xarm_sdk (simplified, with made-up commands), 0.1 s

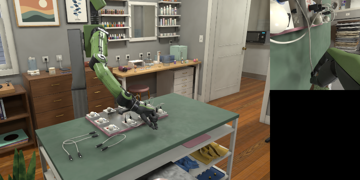R 283 -755 887, 32 -69 -65, 86 50 -10, 0, tips 14 37 125, 16 58 127, 7 45 66, -10 42 58. Base. Camera -50 -1749 1415, 22 93 -29, 97 -23 -2
arm.set_servo_cartesian([282.8, -755.1, 887.1, -171.1, 49.0, 126.8])
arm.set_gripper_position(0)
arm.move_thumb(13.6, 36.8, 124.9)
arm.move_index(15.8, 58.5, 126.5)
arm.move_middle(6.8, 44.7, 65.5)
arm.move_ring(-10.1, 41.7, 58.4)
base.move(0.0, 0.0, 0.0)

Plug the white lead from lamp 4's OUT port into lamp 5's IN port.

arm.set_servo_cartesian([286.4, -756.3, 894.5, -159.2, 47.4, 132.9])
arm.move_thumb(15.5, 47.0, 122.0)
arm.move_index(17.6, 49.2, 123.7)
arm.move_middle(6.8, 44.7, 65.6)
arm.move_ring(-10.1, 41.8, 58.9)
